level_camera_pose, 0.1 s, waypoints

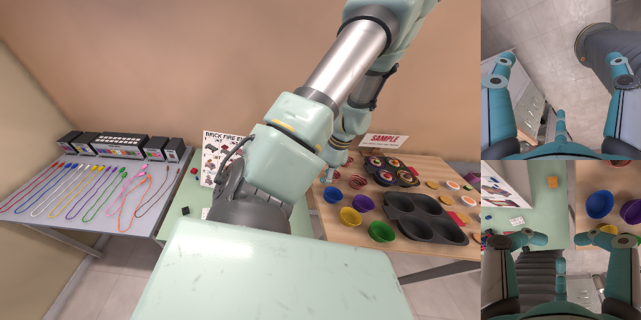R 303 472 391, -1 100 1, 75 1 -67, 44, tips 0 -30 133, 26 15 133, -26 15 132. L -316 296 -440, 0 100 0, -8 0 100, 142, tips 0 82 147, 71 -41 147, -71 -41 147. Base. Head -80 45. Camera 725, 0 71 71, 100 0 0
R576618348499600501575501433044t500500500i500500500m500500500 L421574140500600500492500600142t500500500i500500500m500500500 B500500500 E500500

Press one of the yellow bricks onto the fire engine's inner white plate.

R576618348500600500575500434044 B433481524 E501500
